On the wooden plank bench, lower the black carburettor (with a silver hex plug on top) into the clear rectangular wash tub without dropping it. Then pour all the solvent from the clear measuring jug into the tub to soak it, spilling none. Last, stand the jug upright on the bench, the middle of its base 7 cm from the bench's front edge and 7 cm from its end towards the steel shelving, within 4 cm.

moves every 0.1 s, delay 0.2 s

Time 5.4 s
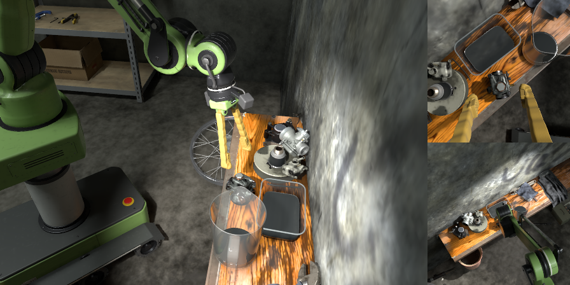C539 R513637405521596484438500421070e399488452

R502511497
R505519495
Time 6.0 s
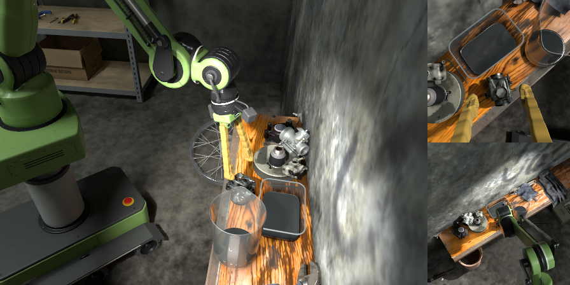C539 R516646403520597484439500421070e405491449

R504520496
R503516496
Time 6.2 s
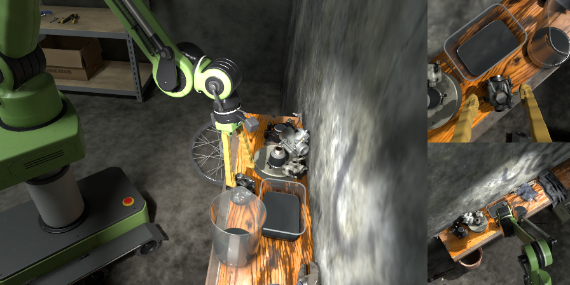C539 R517651403520597484439500421070e410494447

R501511497
R500505498
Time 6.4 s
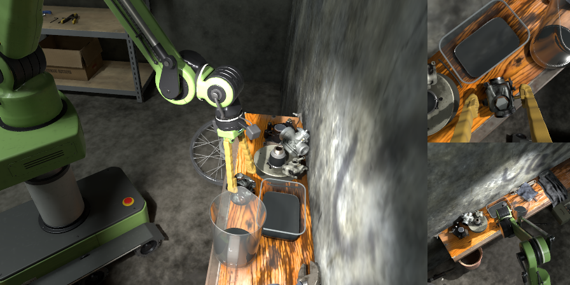C539 R518655402520597484439500421070e413496445

hold
hold
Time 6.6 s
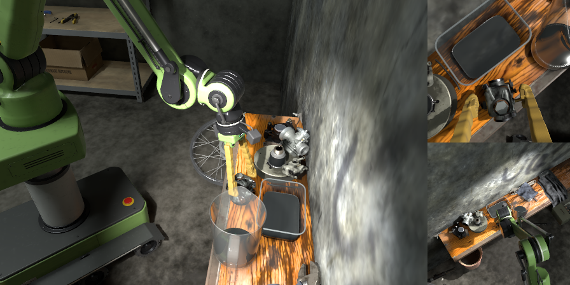C539 R518658401520597485439500421070e416498444

R500499500500500500460
R500500500500500500460
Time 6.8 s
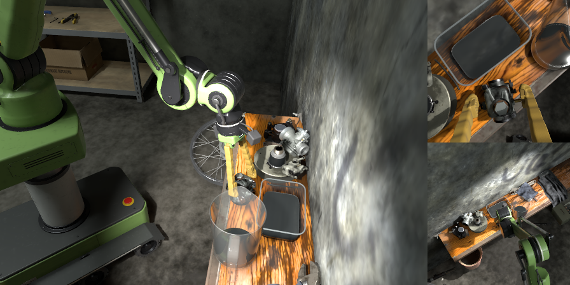C539 R518658401520597485439500421070e416498444

R499500500500500500460
R499499499500500500463
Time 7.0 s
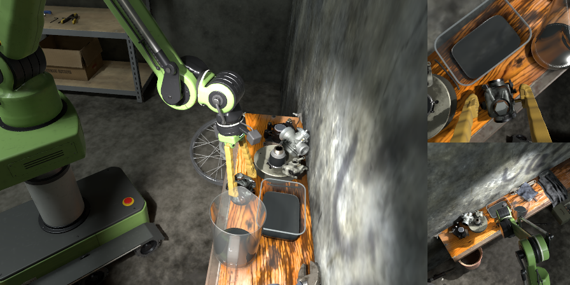C539 R518658401520597484439500421065e416498444

hold
hold
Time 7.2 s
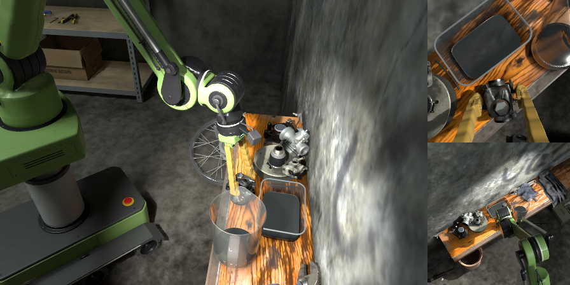C539 R518658401520597484439500421053e416498444

hold
hold
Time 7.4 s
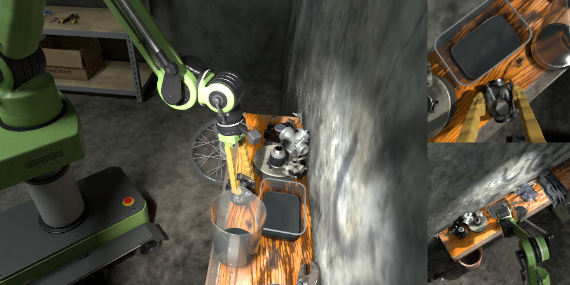C539 R518658401520597484439500421043e416498444

hold
hold
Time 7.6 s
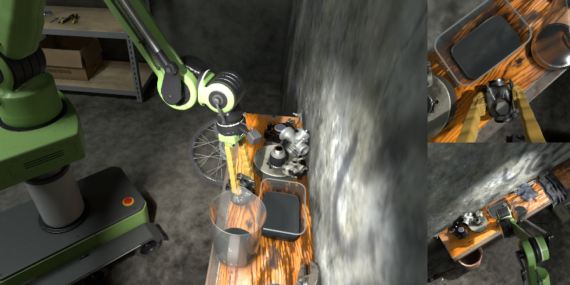C539 R518658401520597484439500421042e416498444

R500493500500499499500
R500484500
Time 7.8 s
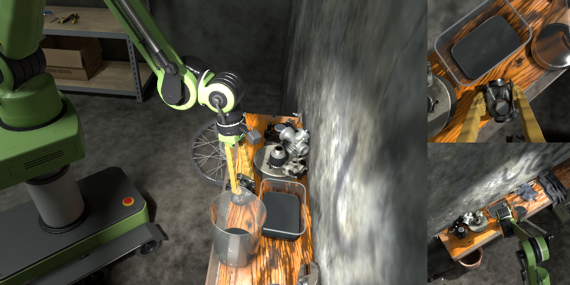C539 R518658401520597484439500421042e416498444

R499471500
R500461499
